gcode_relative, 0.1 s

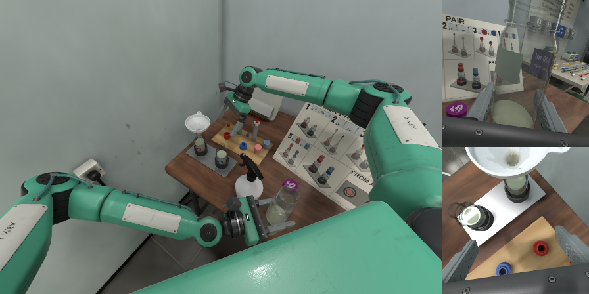R 665 -228 143, -6 45 -89, 99 12 0, 110. L 256 -247 176, -10 -99 -1, -99 10 0, 55. Base. Head -18 49. Camera 130 -26 667, 62 -20 -76, -31 -95 0

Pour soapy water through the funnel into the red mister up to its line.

T2 G91 G1 X-1.1 Y-14.1 Z-10.8 A0.0 B0.0 C0.0 S44.6
